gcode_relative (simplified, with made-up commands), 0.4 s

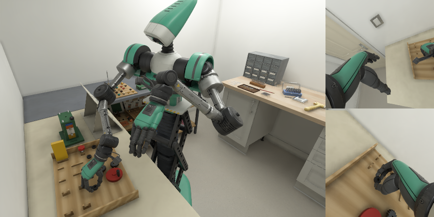R 573 -9 920, 0 -1 -100, 96 -27 0, 17, tips 15 29 124, 24 63 125, 6 60 125, -10 40 62, -21 40 56. L 495 227 1234, 0 0 -100, -100 0 0, 96, tips 15 12 123, 21 -106 124, 4 -106 125, -13 -107 122, -28 -104 102. Base. Camera 874 546 1631, -73 -48 -48, -55 83 2

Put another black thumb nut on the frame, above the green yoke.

T1 G91 G1 X-12.9 Y-41.2 Z13.0 A0.0 B0.0 C7.9 S2.4
T1 M100 (thumb) -0.1 2.7 -0.7
T1 M100 (index) -0.4 -1.4 -0.4
T1 M100 (middle) 0.3 -2.9 -1.3
T1 M100 (ring) 0.1 -0.1 -2.7
T1 M100 (little) -0.7 0.4 -2.5
